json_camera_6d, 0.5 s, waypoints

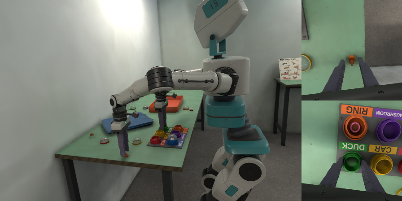R 80 161 1229, 9 97 24, -36 25 -90, 50. L -128 251 953, 9 97 23, -23 25 -94, 38. Base. Camera 485, -9 -97 -24
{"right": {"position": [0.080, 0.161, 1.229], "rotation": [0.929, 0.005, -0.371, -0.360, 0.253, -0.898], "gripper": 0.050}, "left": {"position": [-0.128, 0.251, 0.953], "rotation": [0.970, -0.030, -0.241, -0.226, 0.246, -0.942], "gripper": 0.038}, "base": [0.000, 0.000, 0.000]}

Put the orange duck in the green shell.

{"right": {"position": [0.080, 0.160, 1.228], "rotation": [0.928, 0.004, -0.372, -0.361, 0.255, -0.897], "gripper": 0.065}, "left": {"position": [-0.128, 0.250, 0.952], "rotation": [0.970, -0.030, -0.242, -0.227, 0.247, -0.942], "gripper": 0.009}, "base": [0.000, 0.000, 0.000]}
